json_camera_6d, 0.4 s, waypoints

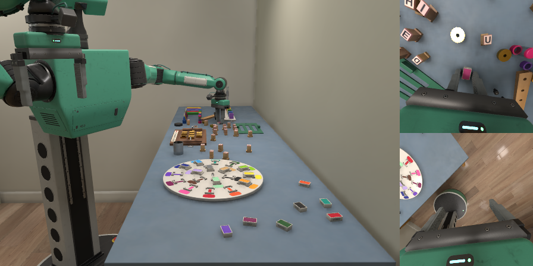R -292 -76 608, 1 97 25, -53 22 -82, 110. L 116 -71 1708, 1 97 24, -58 -19 79, 30. Base. Camera 387, -1 -97 -25
{"right": {"position": [-0.292, -0.076, 0.608], "rotation": [0.849, 0.125, -0.514, -0.529, 0.222, -0.819], "gripper": 0.110}, "left": {"position": [0.116, -0.071, 1.708], "rotation": [-0.813, 0.152, -0.562, -0.582, -0.191, 0.791], "gripper": 0.030}, "base": [0.000, 0.000, 0.000]}

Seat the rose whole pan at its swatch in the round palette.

{"right": {"position": [-0.292, -0.075, 0.607], "rotation": [0.849, 0.124, -0.514, -0.529, 0.222, -0.819], "gripper": 0.110}, "left": {"position": [0.116, -0.069, 1.708], "rotation": [-0.813, 0.145, -0.563, -0.582, -0.188, 0.791], "gripper": 0.030}, "base": [0.000, 0.000, 0.000]}
